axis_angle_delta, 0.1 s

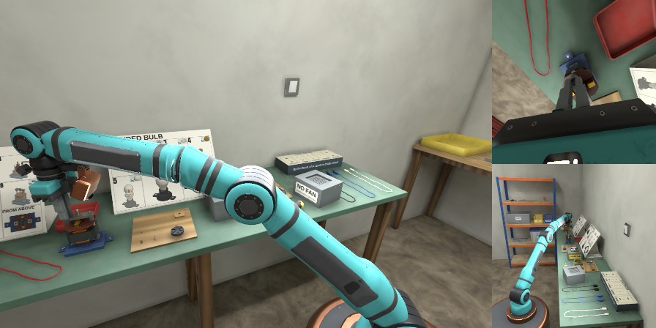R 817 632 122, 0 0 -100, 78 -63 0, 8. Camera 63 644 521, 66 -65 -39, -69 -72 2

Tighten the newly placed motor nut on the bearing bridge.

position: 0.0 0.0 0.0; rotation: -0.76 0.64 0.09 0.1; gripper: 1.5
